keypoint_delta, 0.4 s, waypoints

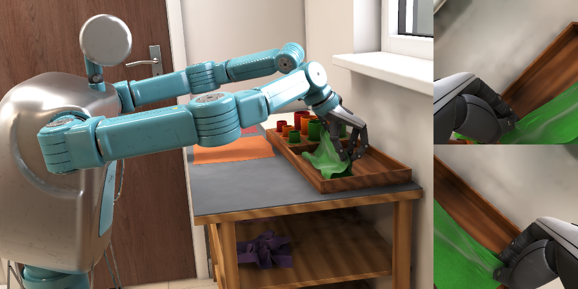R 285 373 1093, -5 100 0, 100 5 7, 0, tips 14 39 123, 22 51 126, 5 56 123. L 279 347 1280, -5 100 0, -100 -5 -8, 0, tips 13 -48 121, 22 -52 126, 4 -57 123. Base. Camera 442, -2 28 96, 100 9 0

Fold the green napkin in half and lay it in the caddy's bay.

R519514503494499500494500499t505528486i496475487m499495498 L526522503494499500494500499t506477487i496524488m501506497 B500500500
